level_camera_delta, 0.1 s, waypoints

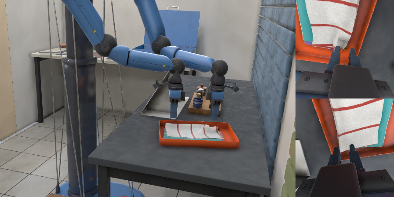R 136 486 1358, 0 100 0, -2 0 -100, 24. L 322 485 1354, -1 100 0, 3 0 100, 24. Base. Camera 568, 1 29 96, 100 -4 0

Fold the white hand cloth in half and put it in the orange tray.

R499494494500499500500 L500498497500500499500 B500501500
